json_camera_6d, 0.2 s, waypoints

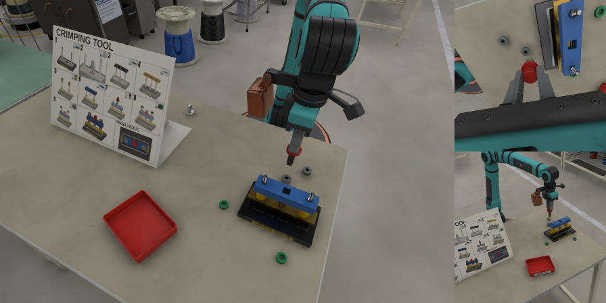R 156 -19 580, -2 69 72, -43 65 -63, 23. Base. Camera 564, 3 -69 -73
{"arm": {"position": [0.156, -0.019, 0.580], "rotation": [0.901, 0.327, -0.286, -0.434, 0.646, -0.628], "gripper": 0.023}, "base": [0.000, 0.000, 0.000]}

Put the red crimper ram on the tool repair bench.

{"arm": {"position": [0.170, -0.032, 0.640], "rotation": [0.899, 0.334, -0.283, -0.437, 0.645, -0.627], "gripper": 0.000}, "base": [0.000, 0.000, 0.000]}
